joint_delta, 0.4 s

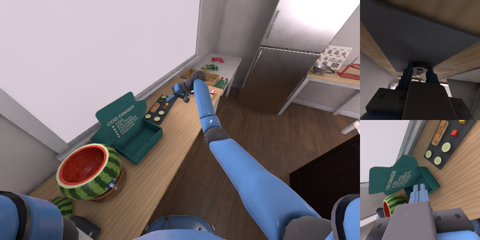R joints -11 60 59 44 -97 6, 716 71 267, 9 73 -68, 37 -66 -65, 4. L joints 102 46 45 -37 -67 -118, -182 867 25, -63 27 -73, -40 -92 0, 35. Torso joints 645. Base. Camera 111 1 712, 70 0 -72, 0 -100 0

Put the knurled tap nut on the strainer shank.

R500500500500500500503 L499496537509474484488 B500500500
